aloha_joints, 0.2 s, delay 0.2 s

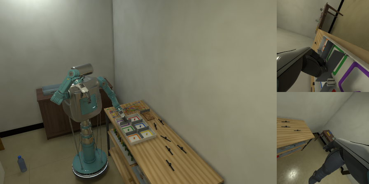R joints 115 31 -50 71 66 -115 30, 505 -258 638, 0 0 -100, 100 0 0, 96, tips 15 -12 123, 21 106 124, 4 106 125. L joints -11 36 -16 126 -3 -59 9, 393 289 90, 27 35 -89, -92 38 -13, 0, tips 15 -41 123, 21 -52 125, 4 -52 125. Torso joints 447. Base. Camera 1710 -957 1406, -60 66 -46, 73 68 3
[-0.190, 0.623, -0.282, 2.201, -0.050, -1.031, 0.157, 0.00, 0.015, -0.041, 0.123, 0.021, -0.052, 0.125, 0.004, -0.052, 0.125, 1.998, 0.547, -0.867, 1.247, 1.144, -2.010, 0.523, 1.00, 0.015, -0.012, 0.123, 0.021, 0.106, 0.124, 0.004, 0.106, 0.125, 0.447, 0.000, 0.000, 0.000]

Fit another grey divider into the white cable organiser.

[-0.203, 0.625, -0.277, 2.186, -0.033, -1.005, 0.166, 0.00, 0.022, -0.081, 0.097, 0.019, -0.024, 0.107, 0.005, -0.036, 0.115, 1.999, 0.547, -0.867, 1.247, 1.144, -2.010, 0.523, 1.00, 0.015, -0.012, 0.123, 0.021, 0.106, 0.124, 0.004, 0.106, 0.125, 0.447, 0.000, 0.000, 0.000]
